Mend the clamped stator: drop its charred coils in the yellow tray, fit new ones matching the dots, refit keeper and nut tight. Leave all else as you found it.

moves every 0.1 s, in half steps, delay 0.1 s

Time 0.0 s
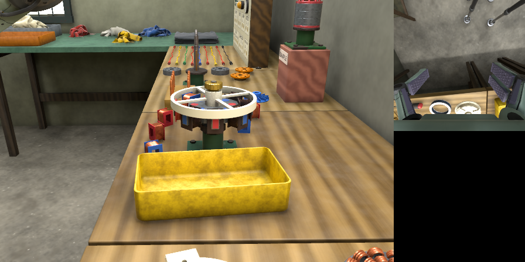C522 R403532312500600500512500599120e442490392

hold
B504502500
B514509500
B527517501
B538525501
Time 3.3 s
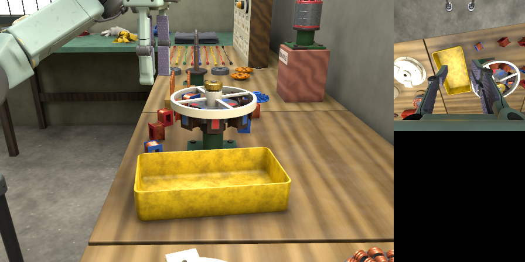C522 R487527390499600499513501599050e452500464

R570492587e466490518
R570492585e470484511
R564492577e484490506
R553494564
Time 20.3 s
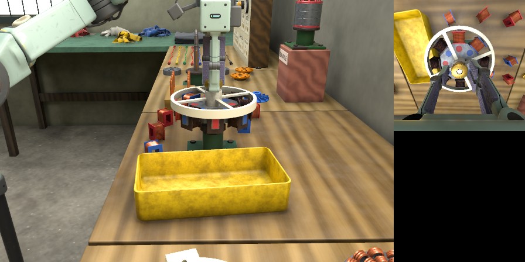C522 R511539417500600500502500600043e444503472

hold
hold
hold
hold
hold
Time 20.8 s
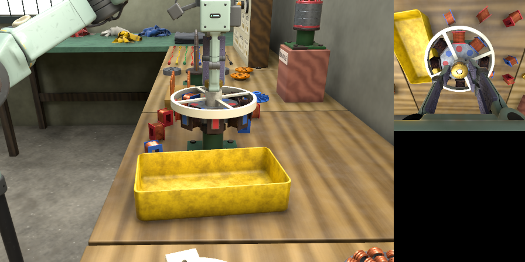C522 R511539417500600500502500600035e444503472

hold
hold
hold
R500500500500492500500
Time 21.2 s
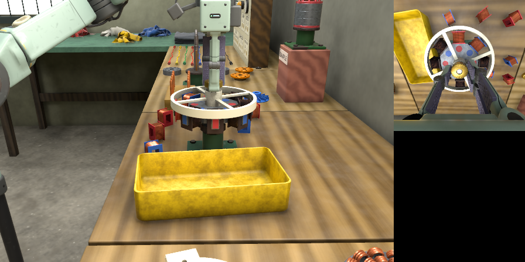C522 R511539417500600500502500600034e444503472

R500500500500454500500e489476495
R500500500500412500500
R500500500500390500500
R500500500500384500500e488474493
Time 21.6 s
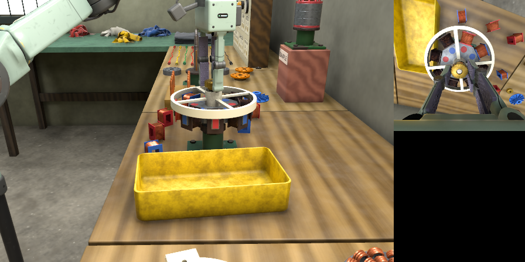C522 R511538417500600500461500592034e442499471

R500500500500386500500e495486497
R500500500500386500500e502502501
R500500500500388500500e499494498
R501500498500386500500e501500498
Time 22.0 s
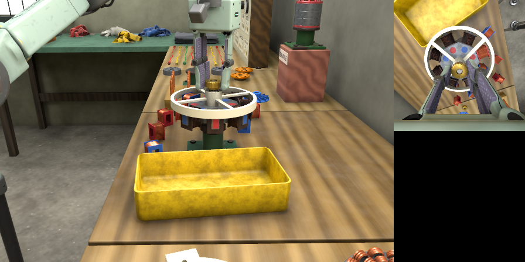C522 R511538417500600500406500533034e440495470

R501500498500384500500e500500500
R501500498500386500500e504504501
R501500498500386500500e504506501
R501500498500386500500e500500500
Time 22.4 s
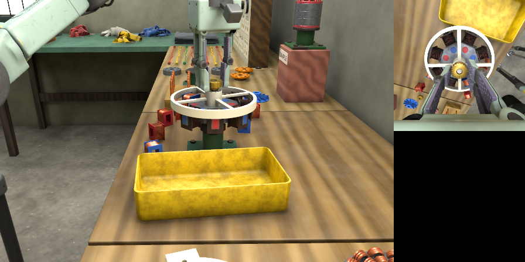C522 R511538417500600500412500452034e440495470

R501500498500386500500e500498500
R501500498500386500500e498496499
R501500498500386500500e502504501
R501500498500386500500e498498499
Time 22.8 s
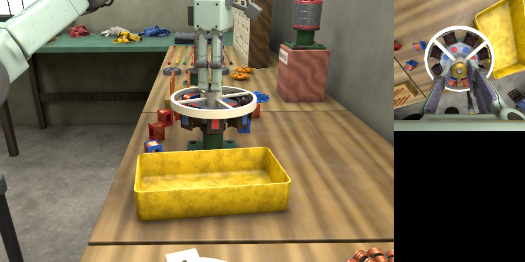C522 R511538417500600500476500403034e440495470

R501500498500386500500e500500500
R501500498501386498500e500500500
R502500499500386500500e502502501
R502500501500386500500e504504501
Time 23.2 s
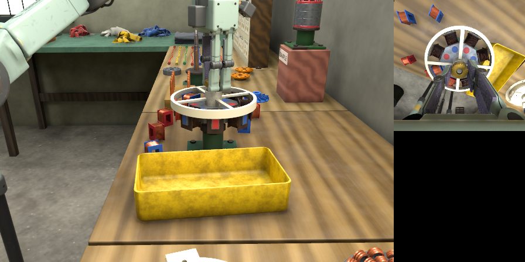C522 R511538417500600500555500417034e440495470

R502500501500386500500e500500500
R500500500500388500500e501498498
R500500500500388500500e499494498
R500500500502390501500
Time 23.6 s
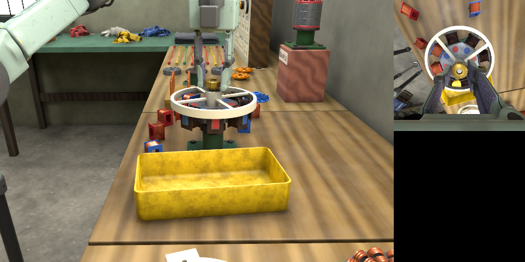C522 R511538417500600500599500486034e440495470

R500500500502414501500e494482492
R500500500500438500510e504508501
R500500500500466500509
hold
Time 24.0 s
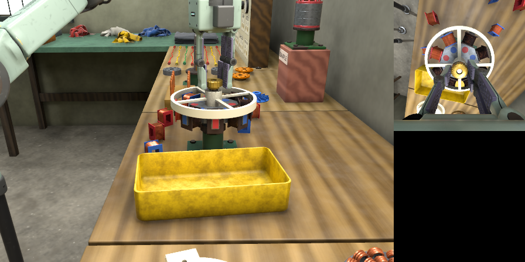C522 R511538417500600500591500541035e440494469

R500500500
hold
hold
R500500500500546500500
R500500500500592500500e520540511
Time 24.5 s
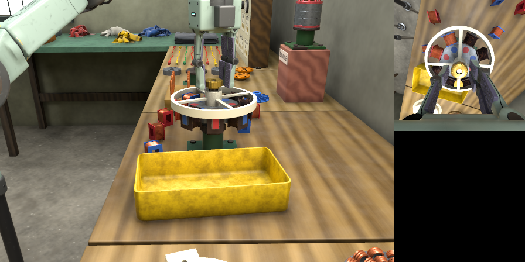C522 R511538417500600500590500543043e440494469

R500500500500614500500
R500500500500612500500
R500500500500614500500e512524503
R500502500500614500500e506510500
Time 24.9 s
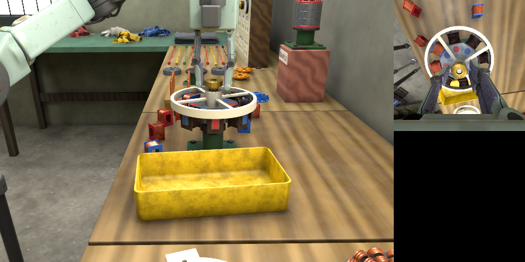C522 R511538417500600500596500471043e444502471

R500500500500614500500e500500500
R500500500500616500500e502500499
R500500500500616500500e500498500
R500500500500614500500e500500500
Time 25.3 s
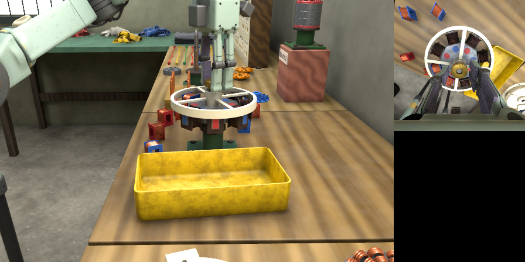C522 R511538417500600500543500410043e444503472

R500500500500614500500e504508501
R500500500500612500500e502504501
R500500500500612500500e502504501
R500500500500614500500e498496499
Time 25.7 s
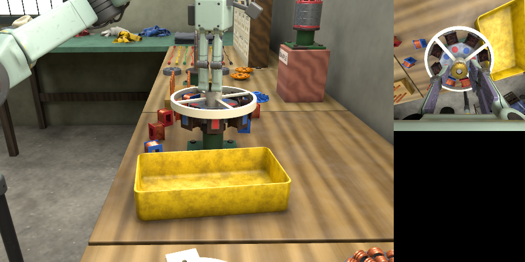C522 R511538417500600500462500407043e445504472

R500500500500612500500e500500500
R500500500500612500500e498496499
R500500500500612500500e500502500
R500500500500612500500e498496499
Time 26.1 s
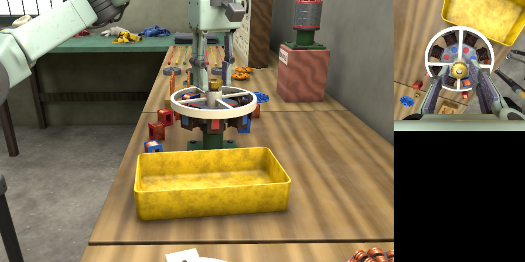C522 R511538417500600500406500466043e445504472

R500500500500614500500e502500499
R500500500500612500500e501496498
R501500498500614500500e502504501
R500500500500614500500e498496499
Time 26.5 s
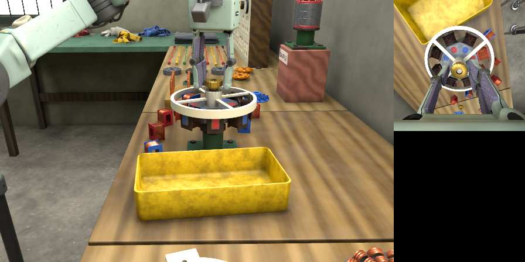C522 R511538417500600500411500545043e445504472

R500500500500614500500e500500500
R500500500500610500500e498496499
R500500500500588500500
R500500500500562500500
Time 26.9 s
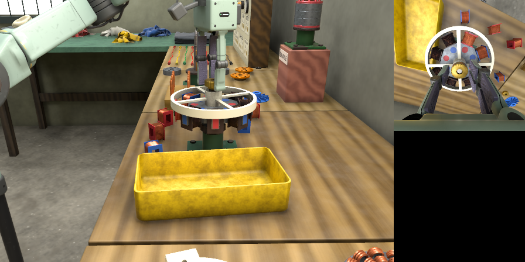C522 R511538417500600500472500596043e444504472

R500500500500534500500
R500500500
hold
R500500500500500500482
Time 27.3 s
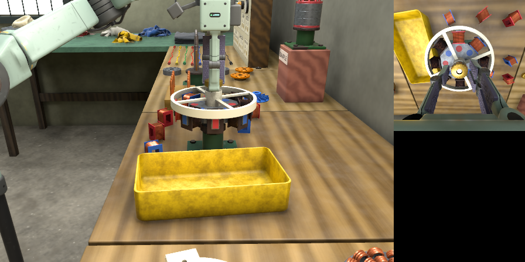C522 R511538417500600500502500600043e445506472

hold
hold
hold
hold
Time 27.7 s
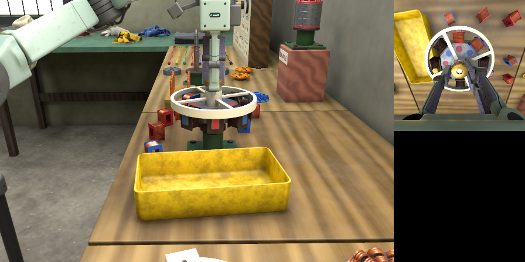C522 R511538417500600500502500600035e445506472

hold
R500500500500492500500
R500500500500452500500e491476495
R500500500500410500500
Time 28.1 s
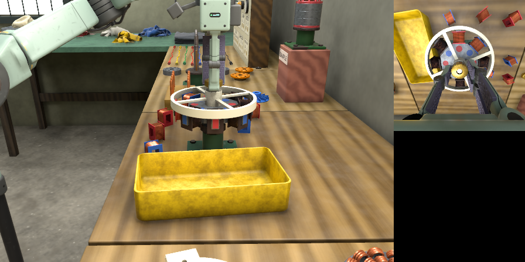C522 R511538417500600500500500600034e445506472

R500500500500392500500
R500500500500386500500
R500500500500388500500
R500500500500386500500e491480494
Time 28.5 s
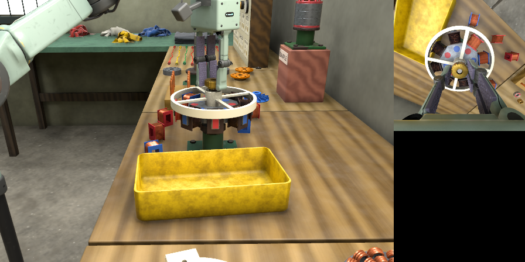C522 R511538417500600500434500575034e442498471

R500500500500386500500e500500500
R500500500500388500500e502502501
R500500500500384500500e504506501
R500500500500384500500
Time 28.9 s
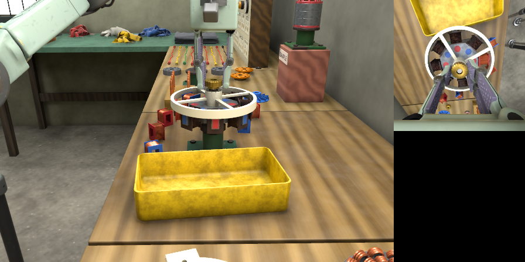C522 R511538417500600500400500503034e441495470

R501500498500388500500e500500500
R501500498500388500500e502504501
R501500498500386500500e504506501
R501500498500386500500e498496499
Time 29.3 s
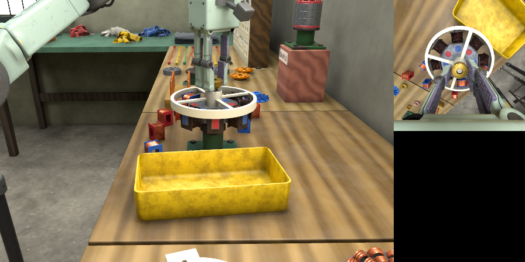C522 R511538417500600500431500428034e441495470

R501500498500384500500e500498500
R501500498500384500500e502502501
R501500498500386500500e500500500
R501500498501388498500e502504501
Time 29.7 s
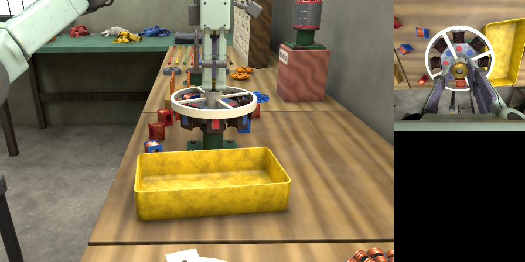C522 R511538417500600500508500400034e441495470

R501500498501388498500e498498499
R502500499500386500500e500500500
R502500499500388500500e501498498
R502500499500388500500e502504501
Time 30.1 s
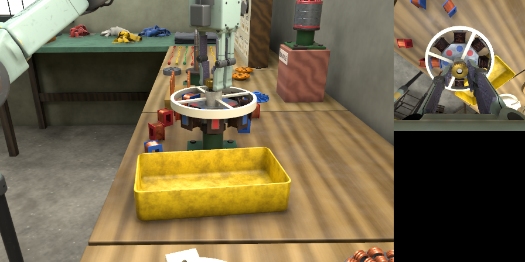C522 R511538417500600500579500438034e440495470

R502500501500388500500e498496499
R502500501500390500500e500500500
R502500501500412500500
R502500501500438500510
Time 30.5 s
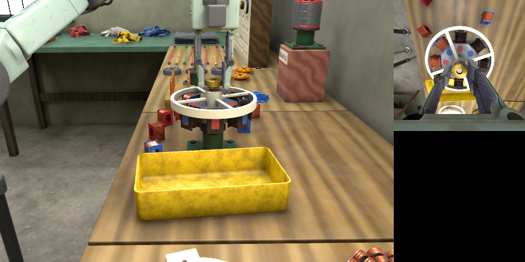C522 R511538417500600500599500515034e440495470

R502500501500468500509
hold
R500500500
hold
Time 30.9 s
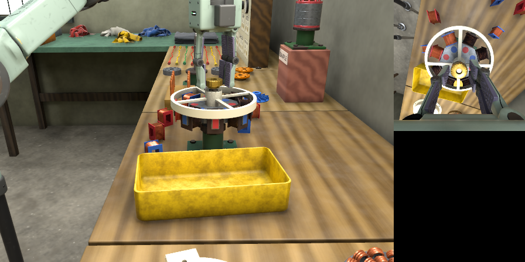C522 R512538417500600500590500543043e439493469

hold
hold
R500500500500546500500e512524507
R500500500500592500500
R500502500500610500500
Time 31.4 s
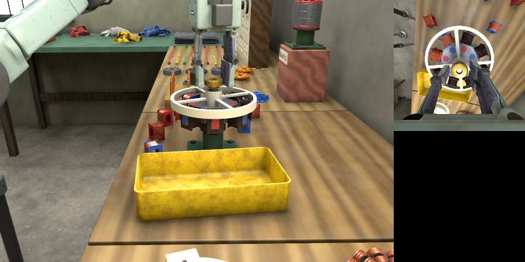C522 R511538417500600500598500521043e440494469

R500500500500612500500
R500500500500612500500
R500500500500612500500e510518503
R500500500500614500500e506510502
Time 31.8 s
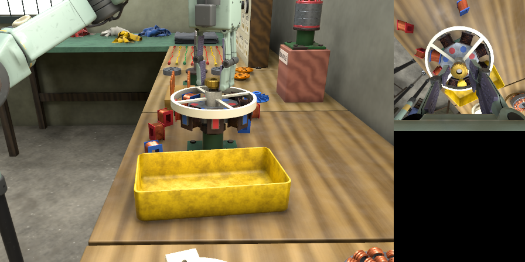C522 R511538417500600500583500444043e444503471

R500500500500614500500e498496499
R500502500500614500500
R500500500501614498500e496494499
R500500500500614500500
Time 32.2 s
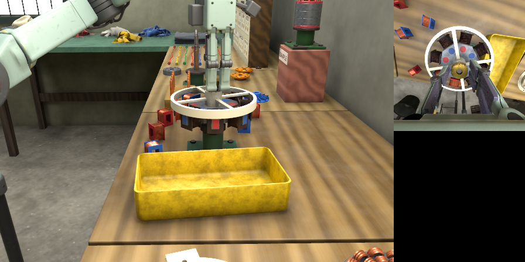C522 R511538417500600500515500401043e445504472

R500498500500614500500e496492499
R501502498500612500500e500500500
R500500500500610500500e496492499
R500500500500614500500e502502501
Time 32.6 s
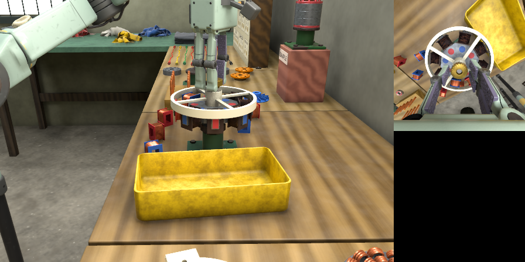C522 R511538417500600500436500423043e445504471

R499500502500612500500e498496499
R500500500500614500500e502504501
R500500500500612500500e498496499
R500500500500612500500e502502501
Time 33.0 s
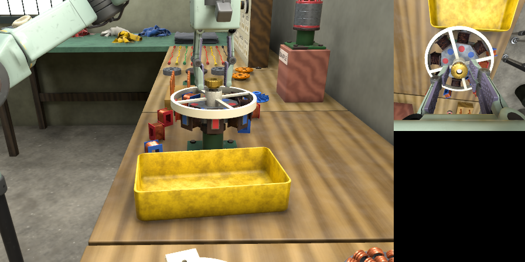C522 R511538417500600500400500495043e445504471

R500500500500612500500e498496499
R501500498500612500500e502504501
R500500500500614500500e502502499
R500500500500612500500e502504501
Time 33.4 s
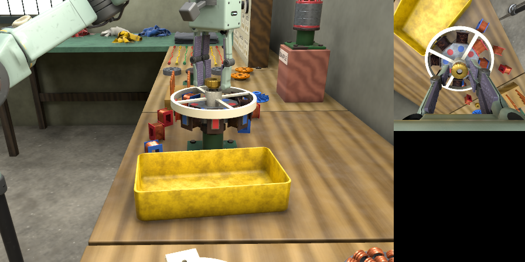C522 R511538417500600500428500569043e445504472

R500500500500610500500e500500500
R500500500500588500500e496492499
R500500500500560500500
R500500500500532500500
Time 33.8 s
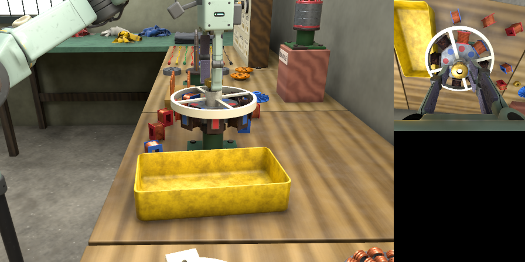C522 R511538417500600500490500600043e444503472

hold
hold
R500500500500500500482
hold
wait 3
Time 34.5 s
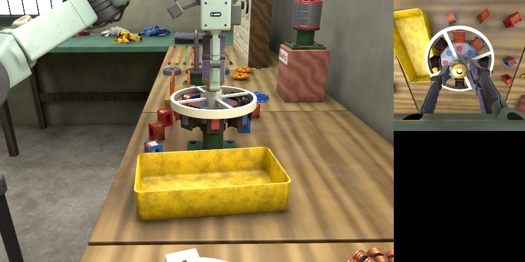C522 R511538417500600500500500600043e445504472

hold
hold
hold
R500500500500492500500
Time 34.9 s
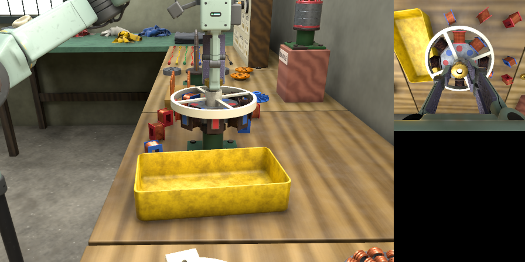C522 R512538417500600500500500600034e445504472

R500500500500454500500
R500498500500412500500e483464493
R498498499500392500500
R498498499500388500500
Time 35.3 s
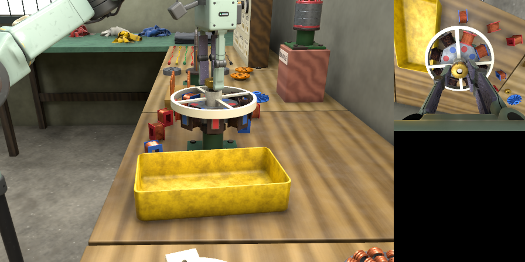C522 R512538417500600500458500591034e443501471

R498498499500390500500e491480494
R498498499500386500500
R498498499500386500500e501496498
R499498498500384500500e502500501
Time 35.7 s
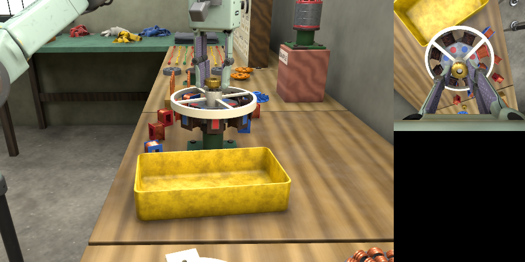C522 R511538417500600500405500531034e440495470

R499496498500388500500e504506501
R501496498500388500500e504506501
R501496498498386499500e500500500
R501496498498386499500e498498499
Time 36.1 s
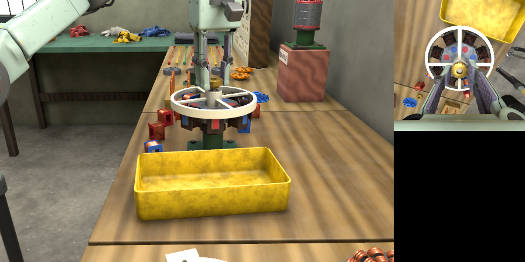C522 R511538417500600501412500452034e441495470

R501496498500386500500e499496498
R501496498501388498500e504504501
R501496498501388498500e502502501
R501494498501388498500e502502501
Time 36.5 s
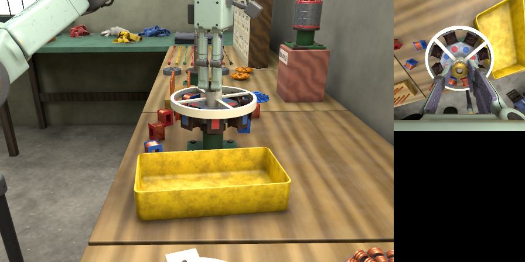C522 R511538417499600500478500403034e440495470

R502494499501388498500e499494498
R502494499501388498500e499494498
R502494499501388498500e502500499
R502494499501388498500e501496498
